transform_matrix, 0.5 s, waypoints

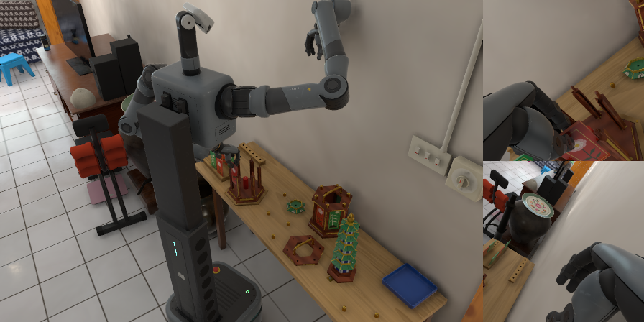R 520 -222 751, 1 -1 -100, 40 92 0, 38, tips 17 20 123, 26 74 125, 6 74 124, -13 40 67. L 288 51 208, 9 -2 -100, -95 30 -9, 0, tips 17 -39 123, 24 -54 125, 6 -55 124, -14 -43 56. Base. Camera -812 -994 1345, 60 54 -59, 65 -76 -4
right matrix: -0.916 0.401 0.007 0.520 0.401 0.916 -0.006 -0.222 -0.009 -0.003 -1.000 0.751; gripper: 0.038; thumb: 0.017 0.020 0.123; index: 0.026 0.074 0.125; middle: 0.006 0.074 0.124; ring: -0.013 0.040 0.067
left matrix: -0.300 -0.950 0.090 0.288 -0.954 0.299 -0.025 0.051 -0.003 -0.093 -0.996 0.208; gripper: 0.000; thumb: 0.017 -0.039 0.123; index: 0.024 -0.054 0.125; middle: 0.006 -0.055 0.124; ring: -0.014 -0.043 0.056
base: 0.000 0.000 0.000

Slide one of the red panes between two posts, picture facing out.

right matrix: -0.916 0.401 0.007 0.520 0.401 0.916 -0.006 -0.222 -0.009 -0.003 -1.000 0.750; middle: 0.006 0.073 0.124; ring: -0.013 0.040 0.066
left matrix: -0.298 -0.950 0.089 0.287 -0.954 0.297 -0.024 0.051 -0.003 -0.092 -0.996 0.154; thumb: 0.019 -0.055 0.117; index: 0.023 -0.044 0.121; middle: 0.006 -0.048 0.121; ring: -0.013 -0.043 0.056
